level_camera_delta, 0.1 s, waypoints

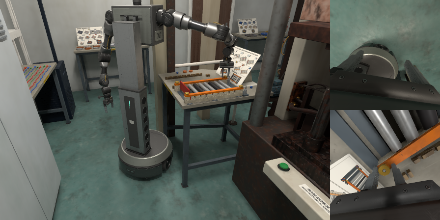R 500 602 1690, 0 100 0, -99 0 15, 35. L -583 987 1846, 0 100 0, 28 0 96, 110. Base. Camera 1549, -1 48 88, 100 2 0

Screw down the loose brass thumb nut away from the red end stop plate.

R501501500500511500465 L500500499
